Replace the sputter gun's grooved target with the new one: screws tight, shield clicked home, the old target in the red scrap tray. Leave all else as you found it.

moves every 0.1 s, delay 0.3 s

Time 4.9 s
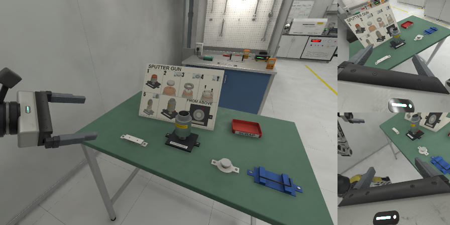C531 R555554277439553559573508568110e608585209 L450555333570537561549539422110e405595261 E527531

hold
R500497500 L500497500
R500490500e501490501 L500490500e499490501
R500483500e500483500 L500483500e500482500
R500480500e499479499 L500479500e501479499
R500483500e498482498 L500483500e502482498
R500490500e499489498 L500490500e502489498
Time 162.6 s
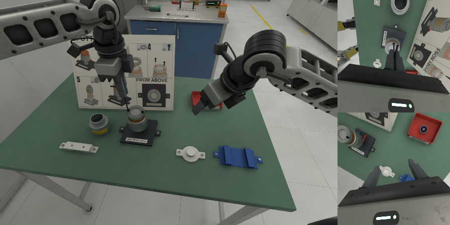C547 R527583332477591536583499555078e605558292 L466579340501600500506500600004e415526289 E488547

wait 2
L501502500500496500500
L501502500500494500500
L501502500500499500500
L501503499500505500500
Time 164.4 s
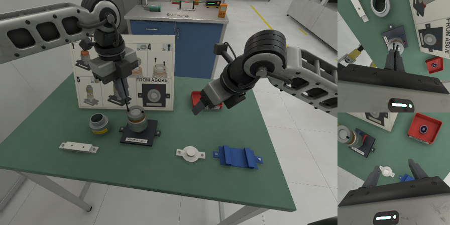C547 R527583332477591536583499555078e605558292 L466581340501600499564500577004e415527289 E488547

L500500501500561500500
L500500501500561500500
L500500501500561499500
L500500501500560499500
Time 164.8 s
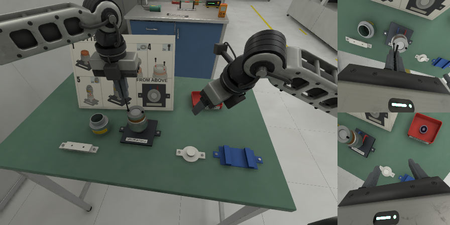C547 R527583332477591536583499555078e605558292 L466581340499600499599500487004e416528289 E488547

L501500501501560500500
L501500500501561500500
L501500500500561499500
L501500500500561499500
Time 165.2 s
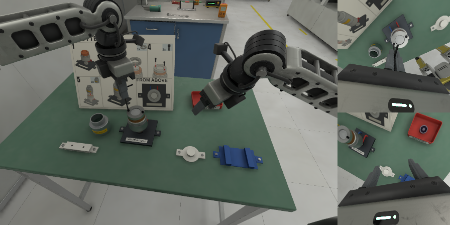C547 R528583332477591536583499555078e605558292 L466581340499600499551500414004e416528289 E488547

L501500500500561500500
L501500500500561500500
L501500500499560500500
L500500500499560500500
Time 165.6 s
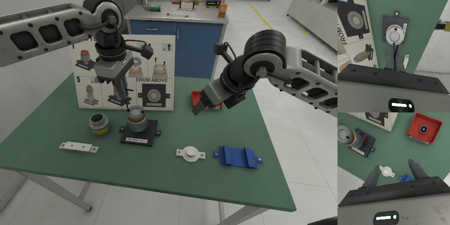C547 R528583332477591536583499555078e605558291 L466581340499600501465500406004e415529289 E488547

L500500500500561500500e499498500
L500500500500561500500
L500500500500561500500
L500500500500555500500
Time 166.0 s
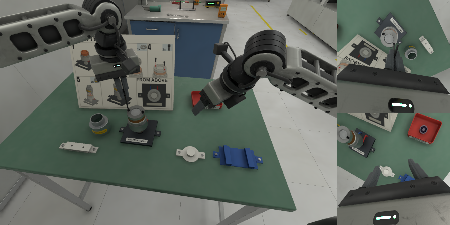C547 R528583332477591536583499555078e605558291 L466581340499600501405500469004e415529289 E488547

L500497500
L500495500500498500500
L500494500500469500500
L500496500500450500500
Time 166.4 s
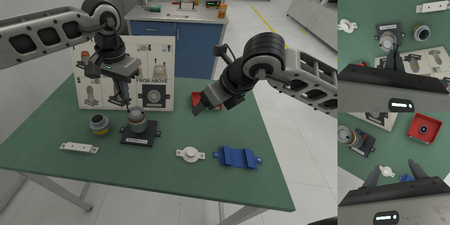C547 R527584332477591536583499555078e605558291 L466582340501600501415500553004e414530289 E488547

L500500500500442500500
L500501500500441500500
L500501500500441500500
L500500500500441500500
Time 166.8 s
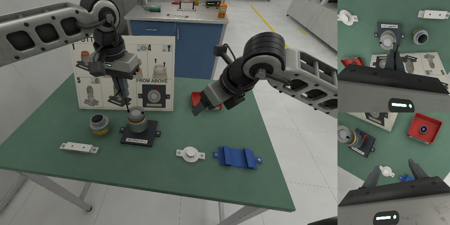C547 R527584332477591536583499555078e605558291 L466580340501600501405501532004e414529289 E488547

L500500500500441500500
L500500500500441500500
L499500500500441499500
L499500499500441499500e501496501
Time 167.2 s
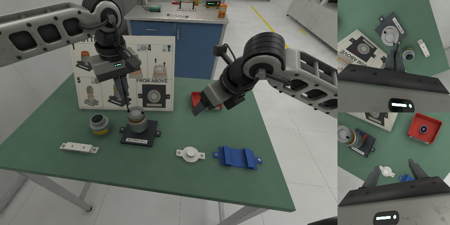C547 R527584332477591536583499555078e605558291 L466580340499600501421500439004e415529289 E488547

L500500499500441500500
L501500500500441500500
L500500500500440500500
L500500500500440500500
